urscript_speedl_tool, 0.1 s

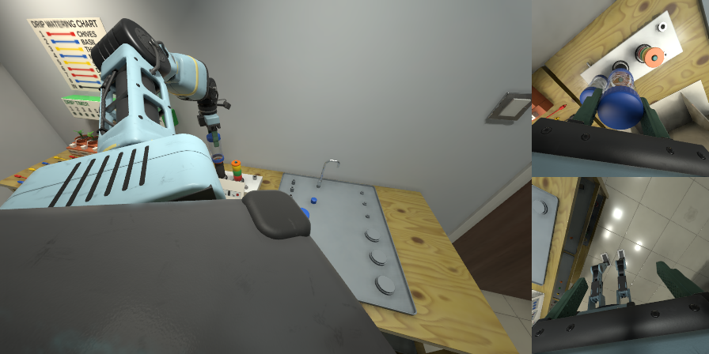R 292 259 -139, 0 100 0, 41 0 -91, 110. L -224 363 692, -1 100 0, 49 1 -87, 57. Base. Head 66 39. Camera 608, 0 63 77, 100 0 0

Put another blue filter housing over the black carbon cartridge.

speedl(in_tool([0.000, 0.000, 0.000, 0.00, 0.00, 0.00]), a=5) # right
rq_move(0) # right
speedl(in_tool([0.001, -0.001, 0.030, 0.00, 0.00, 0.00]), a=5) # left
rq_move(142) # left
set_base([0.000, 0.000, 0.00])
set_head([0.00, 0.00])
